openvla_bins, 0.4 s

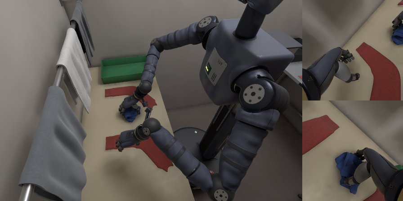R -133 79 1005, 0 65 76, -98 15 -13, 76, tips 15 -1 124, 21 88 125, 4 92 125, -13 91 121, -27 82 111. L -103 211 768, 0 64 77, 100 6 -4, 52, tips 15 -13 124, 21 -80 125, 4 -80 125, -13 -81 122, -27 -82 109. Base. Camera 1636, 0 -65 -76

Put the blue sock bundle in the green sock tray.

128 128 128 128 128 128 161 128 134 128 128 123 128 128 123 128 128 123 128 128 131 128 128 128 128 128 128 128 138 128 128 128 128 128 128 128 128 128 128 128 128 128 128 128 128 128 128
